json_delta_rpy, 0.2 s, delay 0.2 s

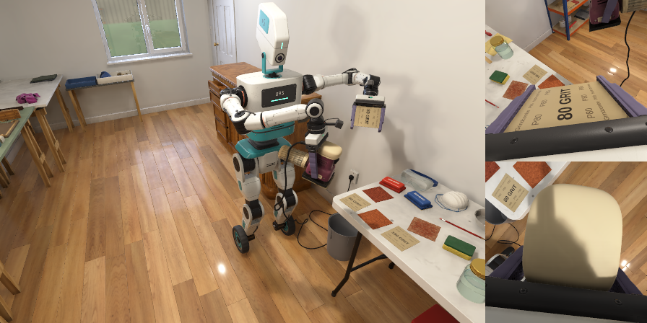R 593 -71 1042, 13 10 -99, 55 -83 -1, 98. L 475 283 1101, 54 -54 -64, -70 -71 1, 111. Base. Camera 1350 -732 1669, -79 33 -52, 41 91 -4

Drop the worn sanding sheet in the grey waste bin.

{"right": {"position": {"x": 0.0, "y": 0.1, "z": -15.4}, "grip": 0.69}, "left": {"position": {"x": -0.1, "y": 0.0, "z": -14.9}, "grip": 0.78}}
